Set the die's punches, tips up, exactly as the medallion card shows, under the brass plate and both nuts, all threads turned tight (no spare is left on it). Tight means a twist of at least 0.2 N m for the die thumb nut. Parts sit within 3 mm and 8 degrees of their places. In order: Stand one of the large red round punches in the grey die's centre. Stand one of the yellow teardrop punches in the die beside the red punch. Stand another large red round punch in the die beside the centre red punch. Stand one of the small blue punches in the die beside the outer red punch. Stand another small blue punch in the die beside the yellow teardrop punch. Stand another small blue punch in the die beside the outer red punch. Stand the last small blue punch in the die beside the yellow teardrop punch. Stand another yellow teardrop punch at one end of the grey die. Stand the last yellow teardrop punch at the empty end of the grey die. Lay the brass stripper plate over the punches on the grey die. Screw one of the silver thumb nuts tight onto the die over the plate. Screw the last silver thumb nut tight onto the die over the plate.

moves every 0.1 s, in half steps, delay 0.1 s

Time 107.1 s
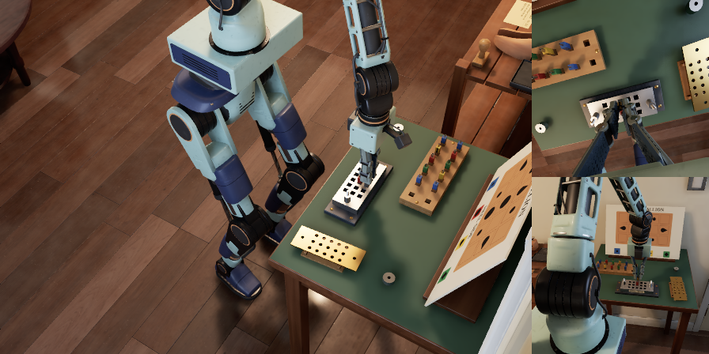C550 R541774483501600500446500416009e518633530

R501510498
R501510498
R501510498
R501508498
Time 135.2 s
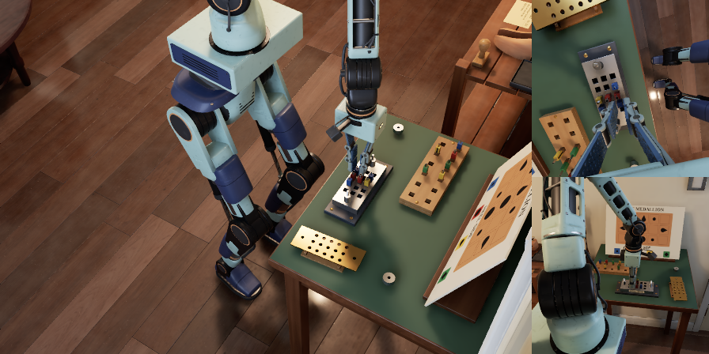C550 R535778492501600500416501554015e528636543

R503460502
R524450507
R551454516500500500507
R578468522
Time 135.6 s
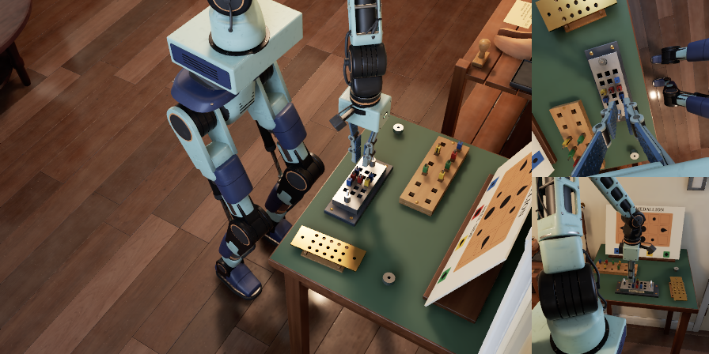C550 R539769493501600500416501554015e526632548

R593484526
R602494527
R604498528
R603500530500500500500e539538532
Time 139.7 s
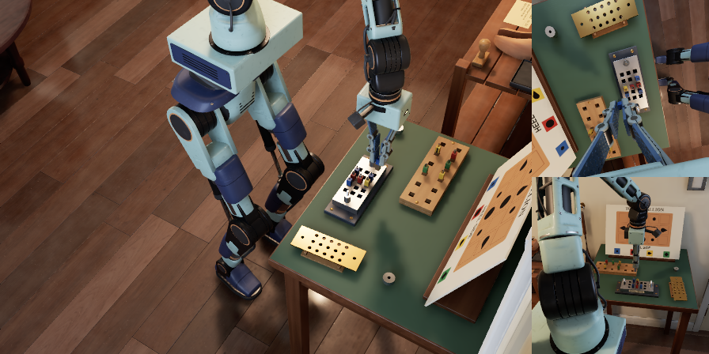C550 R541761481501600500416501554009e526633544

R483550490e518526473
R497544498e517522482
R500532500e512516486
R500516500e506508494
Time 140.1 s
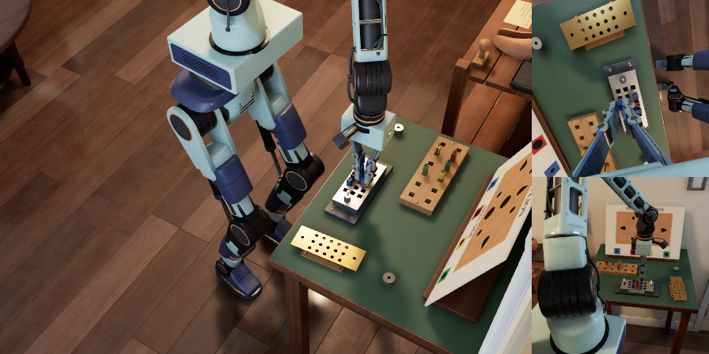C550 R537770479500600500416500554009e529637540

Re501500498
hold
hold
hold
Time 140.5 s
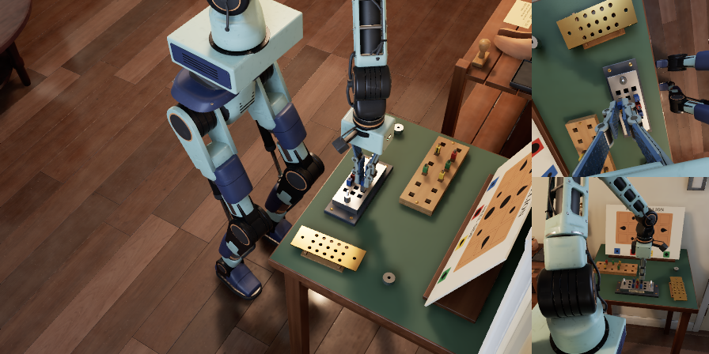C550 R537773479500600500416501554009e529638539

R500502500
R500506500
R500510500
R500510500
R500512500
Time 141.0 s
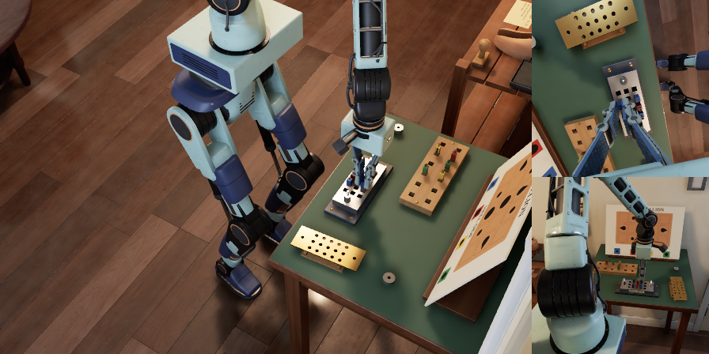C550 R537774479501600500416501554009e530638538

R500512500
R500512500
R500510500
R500510500
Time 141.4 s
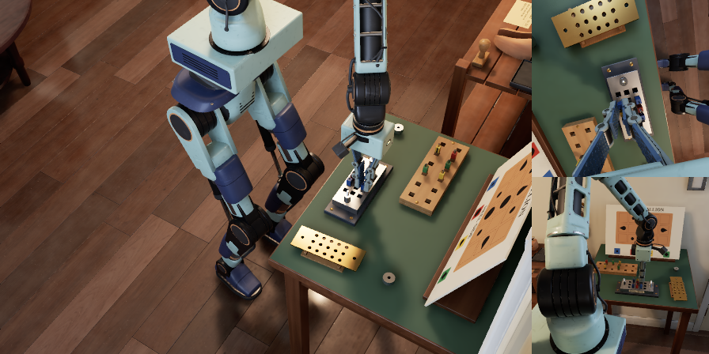C550 R537777479500600500416501554009e531640537

R500508500
R500504500
R500504500
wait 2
R500500500
hold
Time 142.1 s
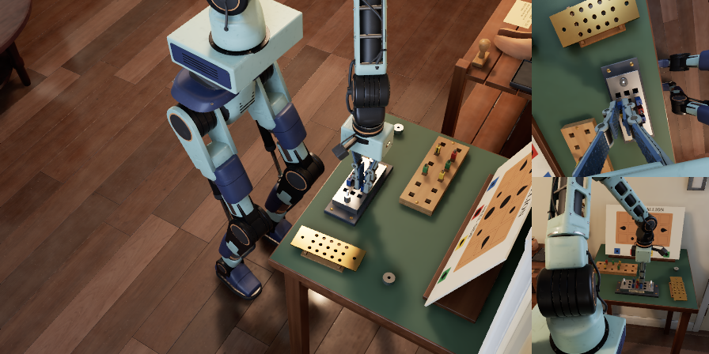C550 R537777479501600500416501554009e531640537

hold
hold
R500500500500500500510
R500500500500500500506
hold
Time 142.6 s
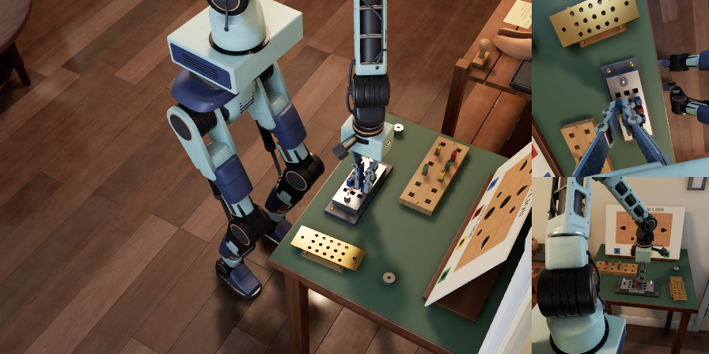C550 R537777479500600500416501554011e531640537

hold
R500494500
R500476500
R508458502500494500507
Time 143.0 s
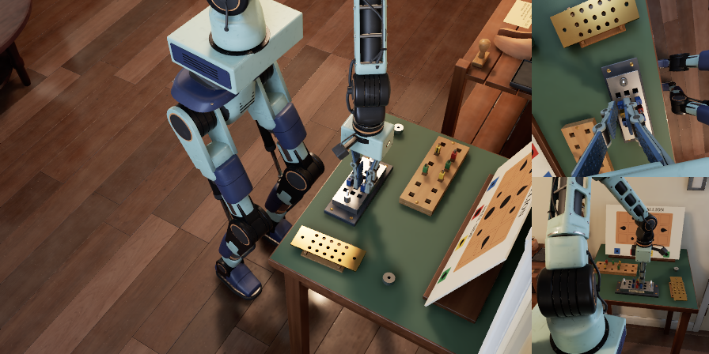C550 R537776479500600500416501554015e531640537

R529450505500478500500
R556456511500456500500
R571472513500432500500
R581486517500414500500
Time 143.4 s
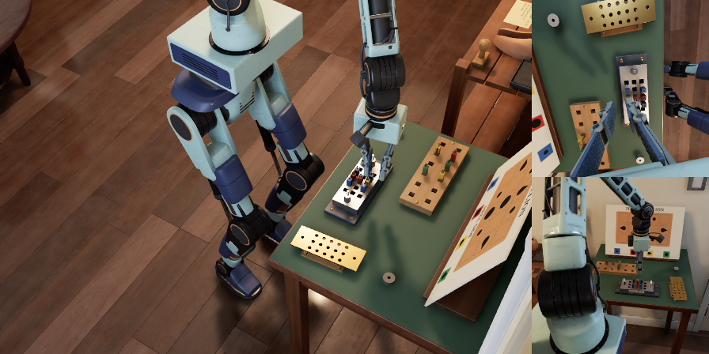C550 R548766481501600500403501526022e528635542

R583494516499406502500
R583500516499406502500
R584502514498406499500e515516495
R583504513499408497500e517520491
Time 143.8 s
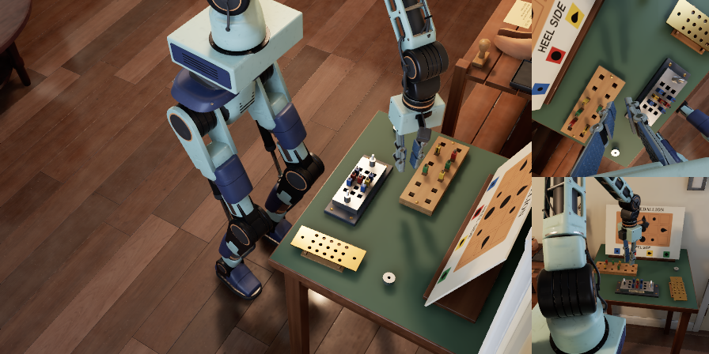C550 R564766484500600500407500464022e530637542

R585514517501412498500
R577526515500426500500
R552542509498456499500
R528548507499482497500
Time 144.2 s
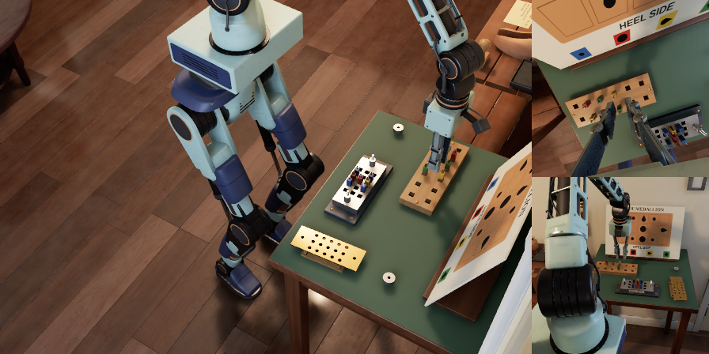C550 R581770487500600500443500418022e535643539

R511544502
R503534499
R498518499
hold
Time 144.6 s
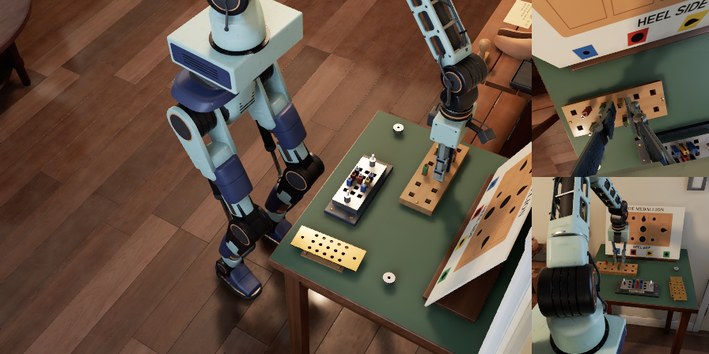C550 R583779488501600500446500416022e538649537

hold
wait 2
R499500502
hold
R499500502500500500478
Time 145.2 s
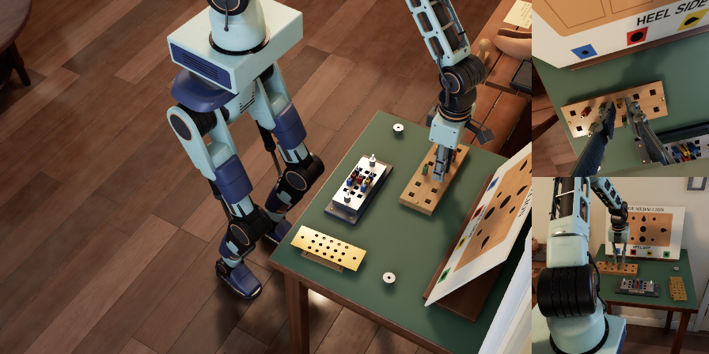C550 R583779488501600500445500416022e538649537

hold
hold
hold
hold
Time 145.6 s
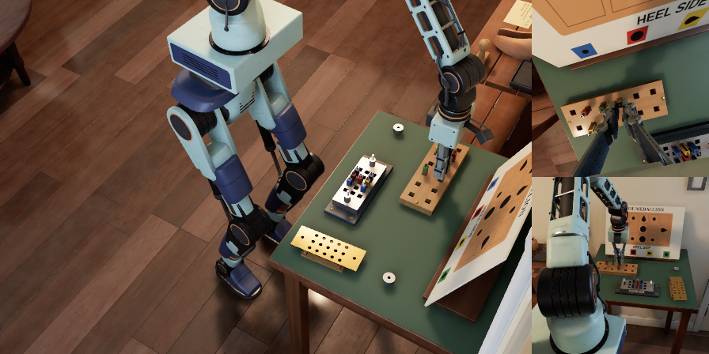C550 R583779488501600500446500416009e538649537

hold
R500496500
R500476500
R497452501500502500500
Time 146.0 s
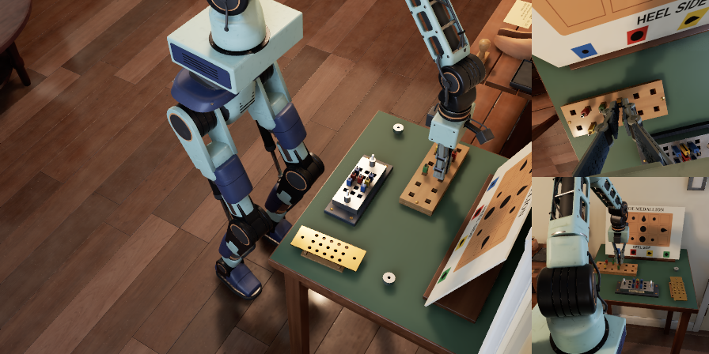C550 R583778488501600500445500416009e537648537

R486426501500516500500
R470414504502536501500
R448432509502562501500
R431460511502584501500e474460541
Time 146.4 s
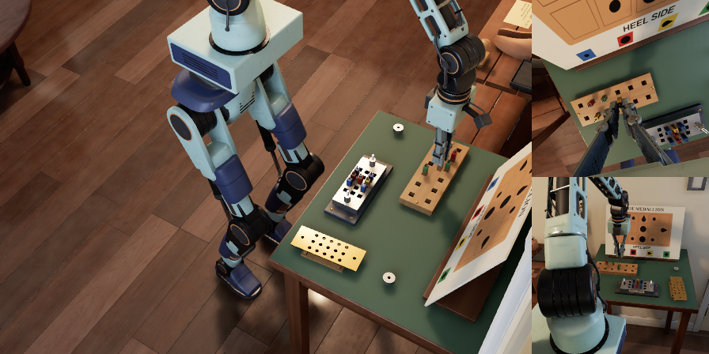C550 R579762489502600500430501428009e530637543

R422482511502594501500
R420492511502598501500
R417500512502596501500
R419506513502594501500
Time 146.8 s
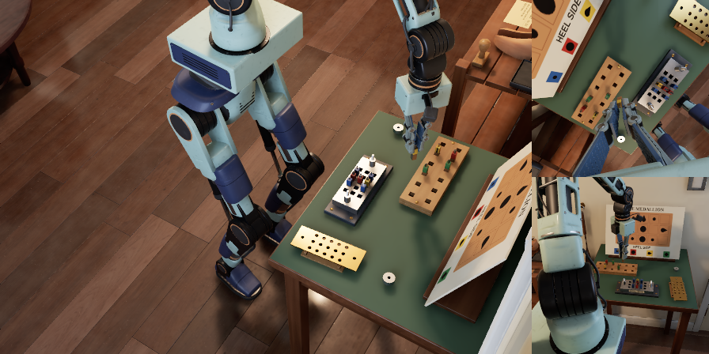C550 R564758491502600500402501482009e526632549

R419516513502590501500
R422526511502580501500e501498514
R445542507502550501500e513512498
R470554504501518503500
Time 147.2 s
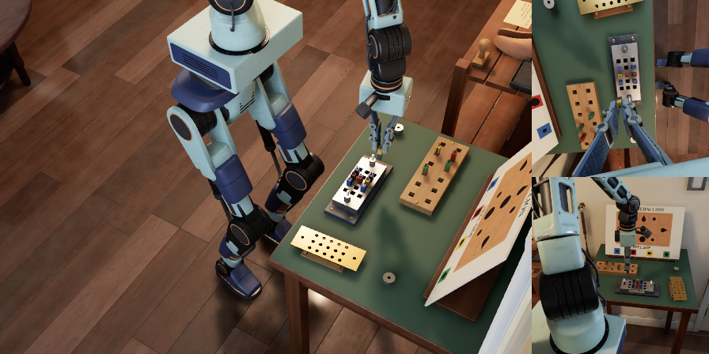C550 R546761493502600500412502547009e524629552

R488550500499504502500
R497538501
R500518500
R500506500
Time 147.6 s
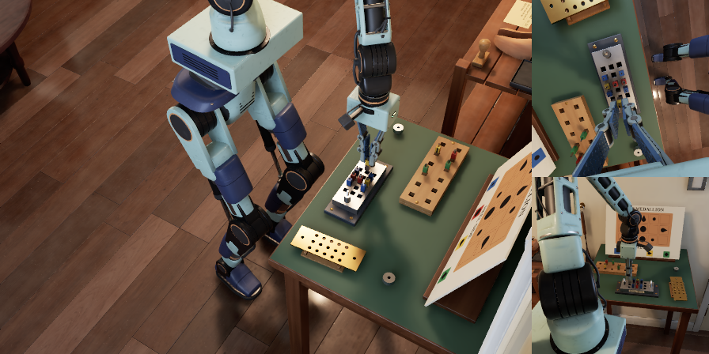C550 R541772494501600499416501555009e528634548

hold
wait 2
R502502501
R502506501
R500508500
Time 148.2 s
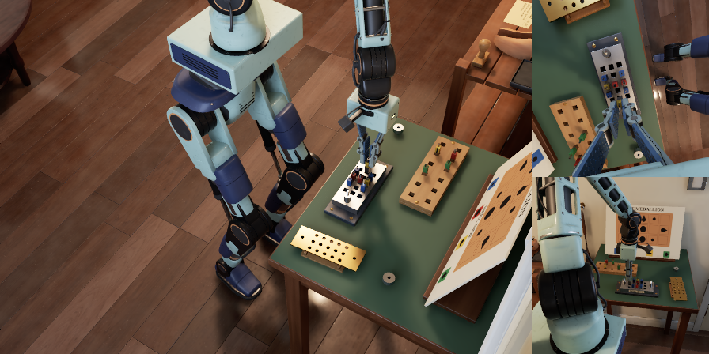C550 R542773494501600499416501554009e528634548

R500510500
R502512501
R502512501
R502512501
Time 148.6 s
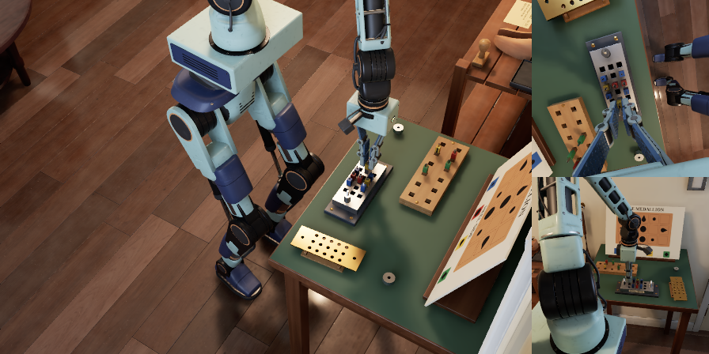C550 R541775494501600499416501554009e529635547

R502512501
R502512501
R502510501
hold
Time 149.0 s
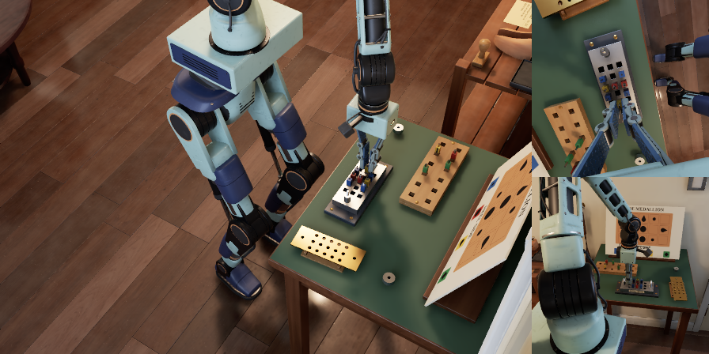C550 R541777494501600499416501554009e530636546

hold
R500500500500500500500
hold
hold
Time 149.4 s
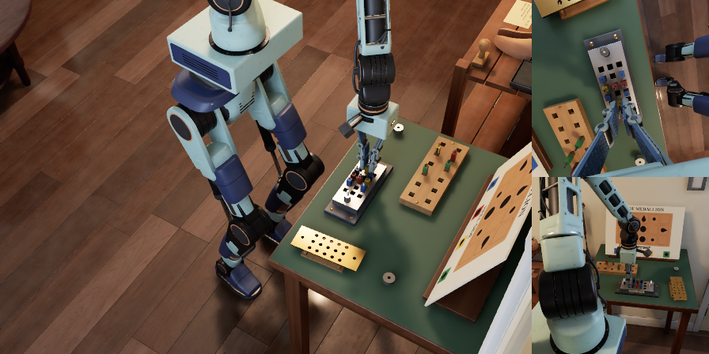C550 R541777494501600499416501554009e530636546

hold
R500500500500500500510
R500500500500500500506
hold
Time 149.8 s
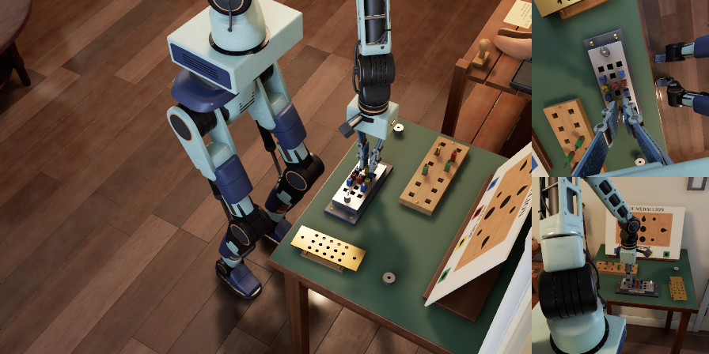C550 R542777494501600499416501554016e530636546

hold
R500496500
R500478500
R507458504503500499507
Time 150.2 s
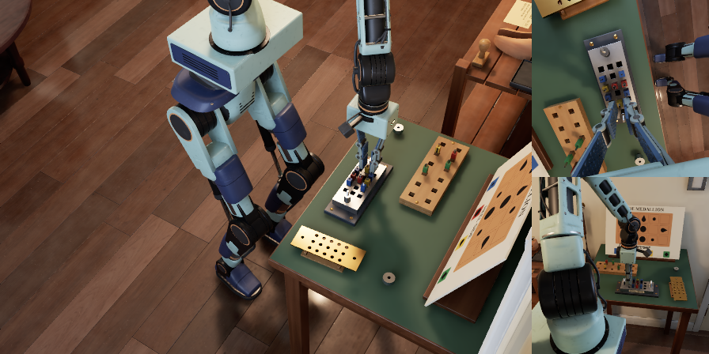C550 R541777494501600499416501554015e530636546

R530450513
R556454519
R582470526499500502500
R599486532
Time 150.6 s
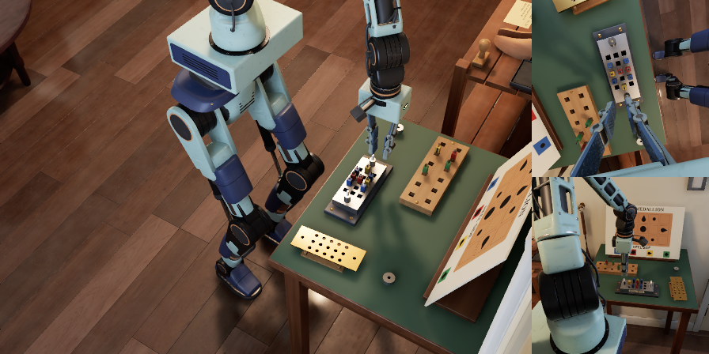C550 R550767497501600500416501554022e528632552

R606496533
R603502534
R601512533e541544528
R591526530
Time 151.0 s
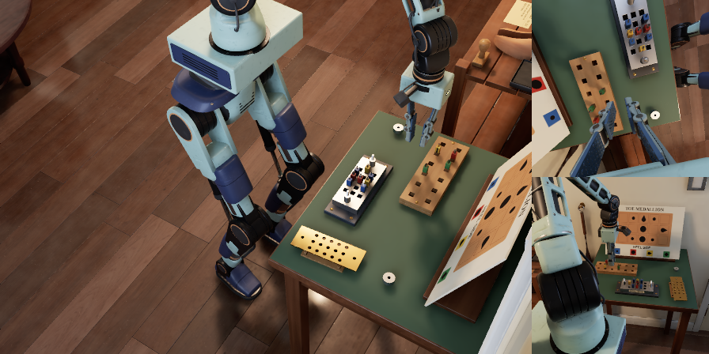C550 R575767505501600500416501554022e537641562

R564542521
R533550510
R512546503
R503536499
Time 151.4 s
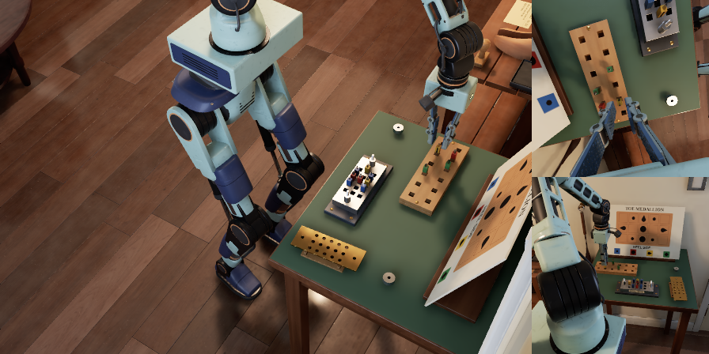C550 R585775508500600500416500554022e543648563

R500518500
hold
hold
R500500500500500500478
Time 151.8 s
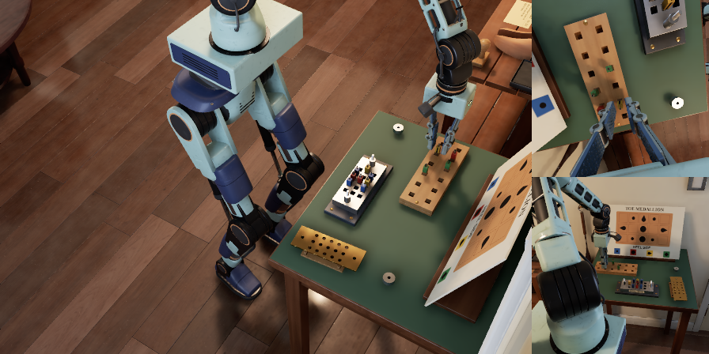C550 R585779508501600500416501555022e544651562

hold
hold
hold
hold
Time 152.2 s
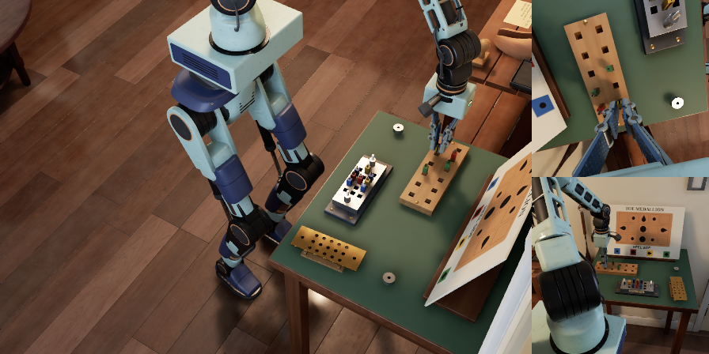C550 R585779508501600500416501555009e544651562

hold
R498494499
R498476499
R497452498
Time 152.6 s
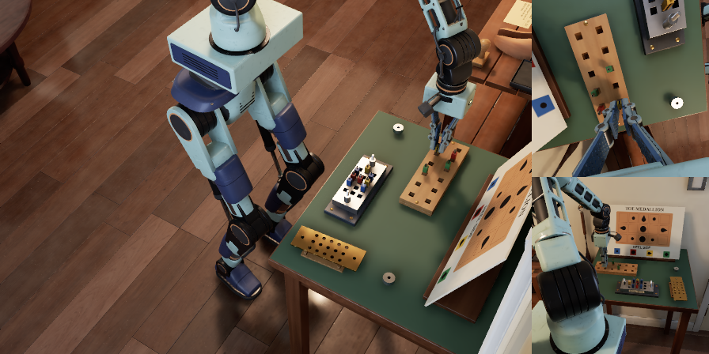C550 R585778508501600500416501555009e544651562

R488428493
R471418486
R445432471
R423458458
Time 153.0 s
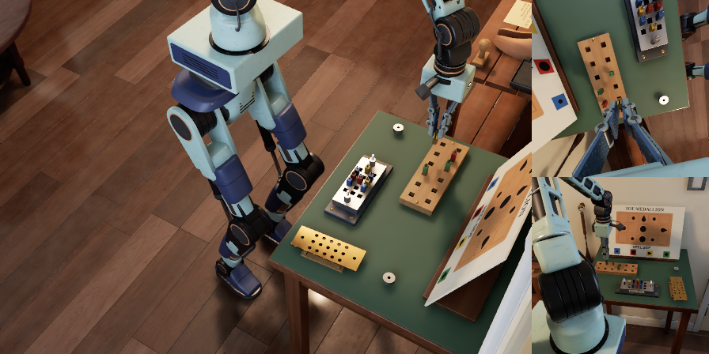C550 R580762506502600500416502554009e538642563

R410482448e470470476
R406494446
R407500449
R405500448
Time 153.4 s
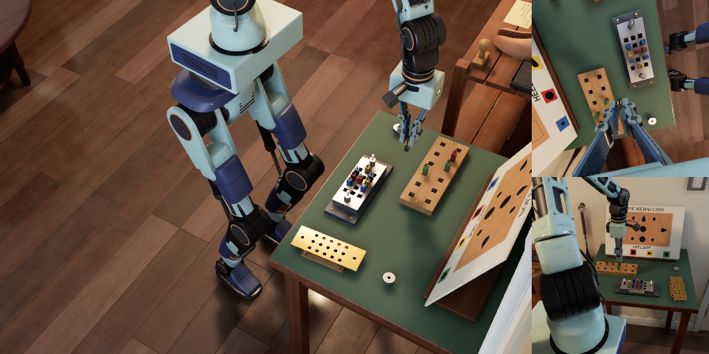C550 R561759495502600500416501554009e530634558

R406502446
R410506448
R413518450
R423530458
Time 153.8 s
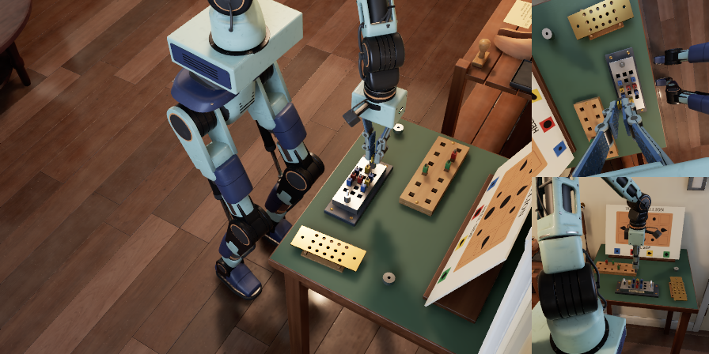C550 R541759483501600500416501554009e524630548

R452544472
R477552487
R495546497
R498534499
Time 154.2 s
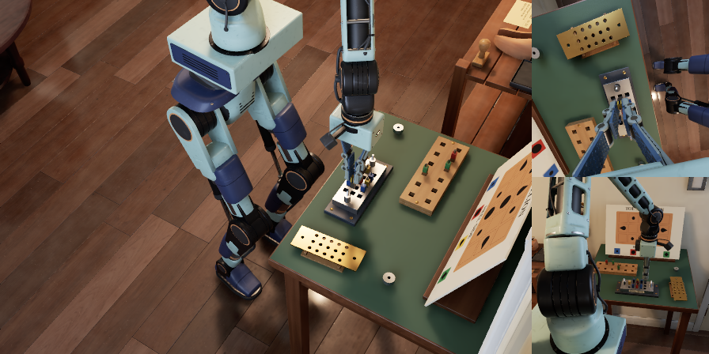C550 R531769478500600500416500555009e524634538

R500516500
hold
hold
R500500500
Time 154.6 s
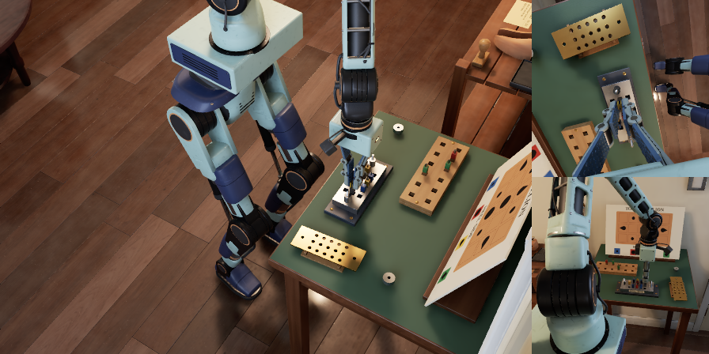C550 R531772478501600500416501555009e526636536

hold
R500504500e506504501
R500506500e506506501
R502508501e504506498
R500510500e503504495
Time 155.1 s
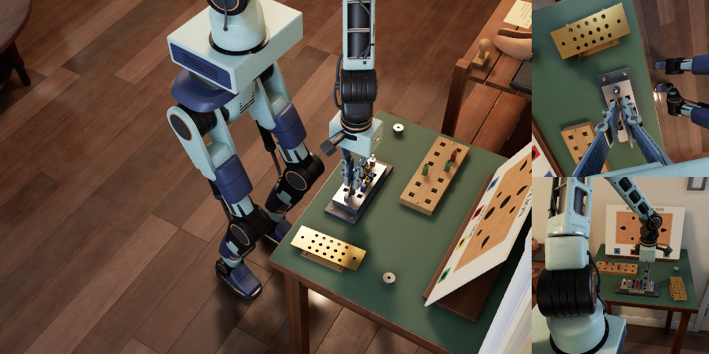C550 R531773478501600500416501555009e527637536

R500512500e504506493
R500512500e504506493
R500512500e503506495
R500510500e503506495
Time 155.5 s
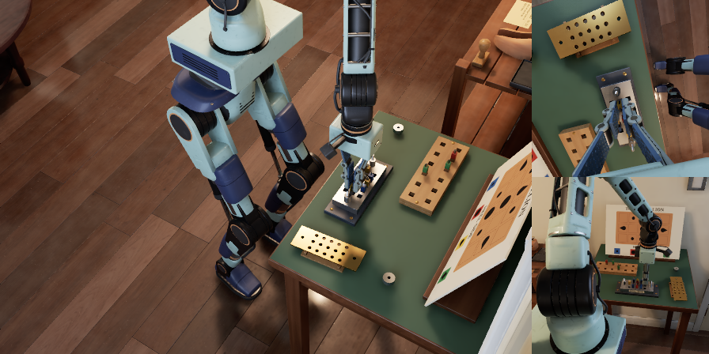C550 R531776478501600500416501555009e527638535

R500510500e503506495
R500508500e503504495
Re500502496
R500504500
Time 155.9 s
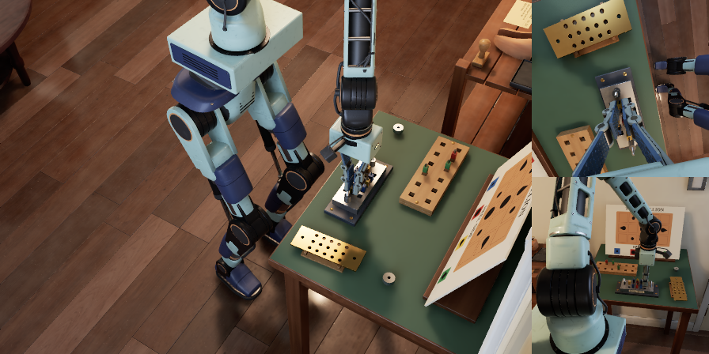C550 R531778478500600500416500555009e528639534

hold
hold
R500500500
hold
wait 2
